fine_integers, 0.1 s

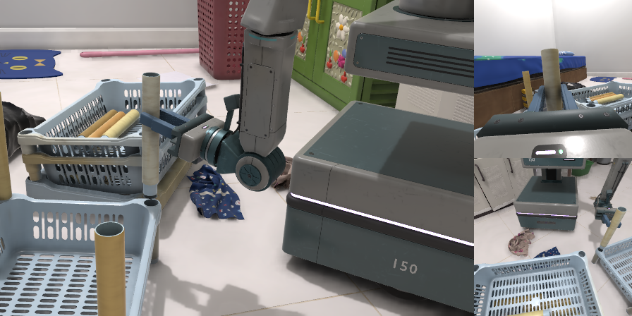R 476 336 315, 98 -2 18, -2 -100 -1, 31. Camera -62 1146 672, 38 -83 -41, -90 -44 7
47552,33611,31468,20080,-372,24034,3094

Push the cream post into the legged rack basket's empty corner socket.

47715,34045,31247,20136,-317,24013,0
